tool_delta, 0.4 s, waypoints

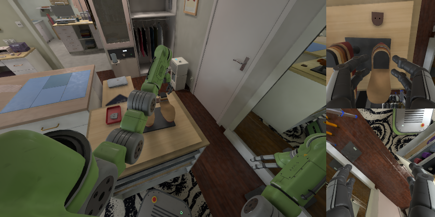R 527 594 145, 0 100 0, -94 0 34, 126, tips 18 -74 147, 18 74 147, -18 74 147, -18 -74 147. L -1 480 603, -1 100 0, 97 1 25, 52, tips 19 34 146, 18 -34 147, -18 -34 147, -18 34 146. Base. Head 20 47. Camera 700, 0 73 68, 100 0 0

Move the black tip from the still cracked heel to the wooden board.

R500500500i500500500m500500500r500500500 L500502500500500500501t500500500i500500500m500500500r500500500
